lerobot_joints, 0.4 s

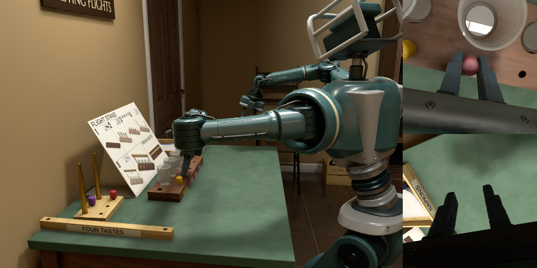R joints 111 27 -119 69 -65 62 -90, 623 -160 138, 24 18 -95, -78 -54 -30, 35. L joints 85 59 -90 105 72 -85 88, 489 313 50, 20 16 -97, 65 -76 1, 20. Torso joints 362. Base. Camera -461 1009 488, 75 -62 -25, -64 -77 -3
{"right_j1.pos": 111.0, "right_j2.pos": 26.9, "right_j3.pos": -118.8, "right_j4.pos": 68.9, "right_j5.pos": -64.7, "right_j6.pos": 62.4, "right_j7.pos": -90.1, "right_grip.pos": 32, "left_j1.pos": 84.9, "left_j2.pos": 58.8, "left_j3.pos": -90.1, "left_j4.pos": 105.3, "left_j5.pos": 71.5, "left_j6.pos": -85.3, "left_j7.pos": 88.0, "left_grip.pos": 18, "t1.pos": 362.3, "forward.pos": 0.0, "left.pos": 0.0, "turn_left.pos": 0.0}

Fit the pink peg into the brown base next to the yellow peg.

{"right_j1.pos": 111.0, "right_j2.pos": 27.0, "right_j3.pos": -118.9, "right_j4.pos": 69.0, "right_j5.pos": -64.8, "right_j6.pos": 62.3, "right_j7.pos": -90.0, "right_grip.pos": 32, "left_j1.pos": 85.0, "left_j2.pos": 58.8, "left_j3.pos": -90.0, "left_j4.pos": 105.4, "left_j5.pos": 71.8, "left_j6.pos": -85.5, "left_j7.pos": 87.9, "left_grip.pos": 15, "t1.pos": 362.5, "forward.pos": 0.0, "left.pos": 0.3, "turn_left.pos": 0.0}
